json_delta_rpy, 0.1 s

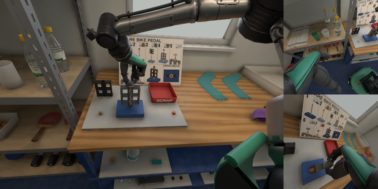R 517 -210 1028, -2 1 -100, 43 -90 -1, 20, tips 15 27 124, 24 63 125, 6 61 125, -10 40 62, -21 40 56. L 401 346 1209, -31 -29 -91, -95 13 29, 96, tips 15 12 123, 21 -106 124, 4 -106 125, -13 -107 122, -28 -104 102. Base. Head -28 32. Camera 142 -42 1289, 67 -40 -63, -47 -88 7

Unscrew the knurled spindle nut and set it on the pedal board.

{"right": {"rotation": {"roll": 0.1, "pitch": -0.1, "yaw": 11.7}, "grip": 0.05, "ring": {"ring_x": 0.0, "ring_y": 0.0, "ring_z": -1.7}}}
